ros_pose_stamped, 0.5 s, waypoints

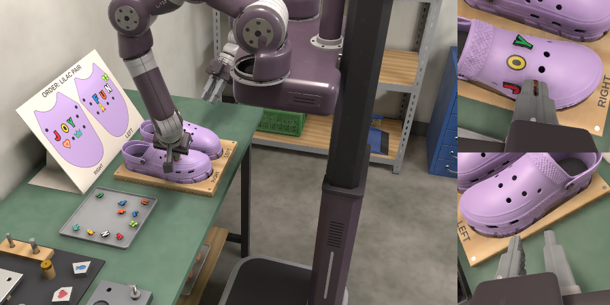R 331 -183 140, 28 65 -70, 94 -33 6, 24. L 326 105 114, 19 -52 -83, -98 -14 -14, 3. Base. Camera -174 1099 903, 26 -77 -58, -95 -31 -1
right_pose: {position: {x: 0.3305, y: -0.1828, z: 0.1403}, orientation: {x: -0.746, y: -0.543, z: -0.330, w: 0.197}}
right_gripper: {position: 0.0240}
left_pose: {position: {x: 0.3264, y: 0.1050, z: 0.1142}, orientation: {x: 0.709, y: -0.642, z: 0.259, w: 0.135}}
left_gripper: {position: 0.0030}
base: {forward: 0.0000, left: 0.0000, turn_left: 0.000}

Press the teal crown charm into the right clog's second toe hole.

right_pose: {position: {x: 0.3294, y: -0.1823, z: 0.1406}, orientation: {x: -0.746, y: -0.544, z: -0.331, w: 0.196}}
left_pose: {position: {x: 0.3728, y: 0.1737, z: 0.1405}, orientation: {x: 0.784, y: -0.546, z: 0.286, w: 0.074}}
left_gripper: {position: 0.0330}
base: {forward: -0.0001, left: 0.0000, turn_left: 0.000}
